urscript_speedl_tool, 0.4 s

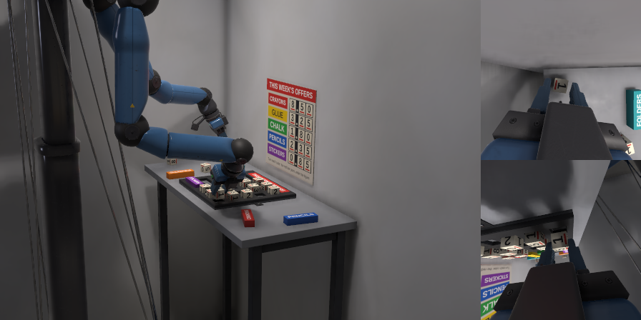R -64 606 1983, -30 71 64, -90 0 -43, 29. L -54 605 2606, 42 90 10, 24 -1 -97, 39. Base. Camera 663, 0 25 97, 100 -1 0

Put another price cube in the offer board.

speedl(in_tool([0.008, 0.000, 0.008, 0.00, 0.00, 0.00]), a=5) # right
rq_move(190) # right
speedl(in_tool([-0.007, 0.002, 0.013, -0.01, 0.00, 0.03]), a=5) # left
rq_move(149) # left
set_base([0.000, 0.000, 0.000])
